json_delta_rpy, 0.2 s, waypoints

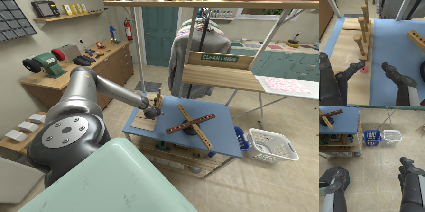R 308 -573 1181, 63 27 -73, 49 -86 11, 126, tips 0 -75 145, 23 74 147, 0 74 147, -23 74 147. L 518 450 968, 59 35 -72, 47 -88 -4, 39, tips 0 33 145, 23 -101 131, 0 -24 147, -23 -99 132. Base. Head 42 46. Camera 112 53 1615, 52 47 -72, 67 -74 0

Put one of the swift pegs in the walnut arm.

{"right": {"position": {"x": 0.1, "y": 0.1, "z": 0.0}, "rotation": {"roll": 0.0, "pitch": -0.1, "yaw": 0.0}}, "left": {"position": {"x": -3.6, "y": 31.0, "z": -2.6}, "rotation": {"roll": 0.3, "pitch": -3.9, "yaw": 5.6}, "grip": 0.22, "thumb": {"thumb_x": 0.0, "thumb_y": -7.5, "thumb_z": -2.5}, "index": {"index_x": 0.0, "index_y": -0.5, "index_z": -0.9}, "middle": {"middle_x": 0.0, "middle_y": 12.9, "middle_z": -4.5}, "ring": {"ring_x": 0.0, "ring_y": -2.0, "ring_z": -2.0}}, "head": {"pan": -0.1, "tilt": 0.0}}
